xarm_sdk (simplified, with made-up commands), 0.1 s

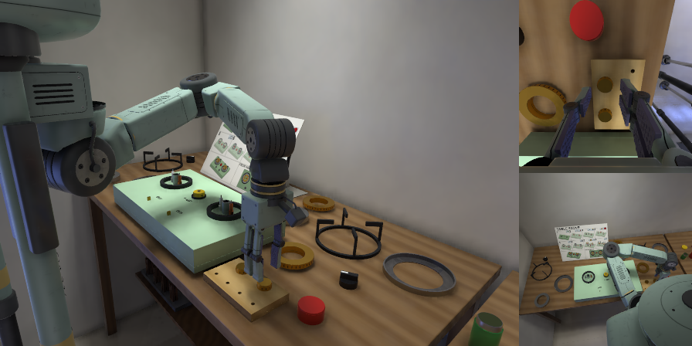R 422 -302 72, 0 0 -100, -98 21 0, 44. Base. Camera -51 -640 445, 76 57 -31, 61 -79 3
arm.set_servo_cartesian([421.9, -302.0, 72.0, -179.9, 0.2, -102.2])
arm.set_gripper_position(309)
base.move(0.0, 0.0, 0.0)

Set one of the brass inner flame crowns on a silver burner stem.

arm.set_servo_cartesian([423.2, -302.4, 68.0, -179.8, -0.1, -102.2])
